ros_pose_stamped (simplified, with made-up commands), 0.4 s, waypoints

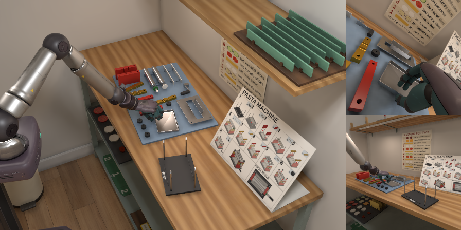R 627 299 37, 28 0 -96, 96 0 28, 16, tips 15 31 124, 23 62 126, 6 62 125, -10 40 66, -21 39 59. Base. Camera 467 -1138 1290, 13 75 -65, 98 -18 -1
pose: {position: {x: 0.6272, y: 0.2993, z: 0.0366}, orientation: {x: 0.701, y: 0.698, z: 0.102, w: 0.101}}
gripper: {position: 0.0164}
thumb: {thumb_x: 0.0151, thumb_y: 0.0310, thumb_z: 0.1244}
index: {index_x: 0.0235, index_y: 0.0624, index_z: 0.1255}
middle: {middle_x: 0.0060, middle_y: 0.0623, middle_z: 0.1255}
ring: {ring_x: -0.0097, ring_y: 0.0403, ring_z: 0.0664}
little: {little_x: -0.0212, little_y: 0.0391, little_z: 0.0595}
base: {forward: 0.0000, left: 0.0000, turn_left: 0.000}

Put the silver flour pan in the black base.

pose: {position: {x: 0.6269, y: 0.2990, z: 0.0252}, orientation: {x: 0.701, y: 0.698, z: 0.102, w: 0.102}}
thumb: {thumb_x: 0.0151, thumb_y: 0.0309, thumb_z: 0.1244}
index: {index_x: 0.0237, index_y: 0.0631, index_z: 0.1253}
middle: {middle_x: 0.0060, middle_y: 0.0618, middle_z: 0.1253}
ring: {ring_x: -0.0098, ring_y: 0.0410, ring_z: 0.0661}
little: {little_x: -0.0206, little_y: 0.0386, little_z: 0.0594}
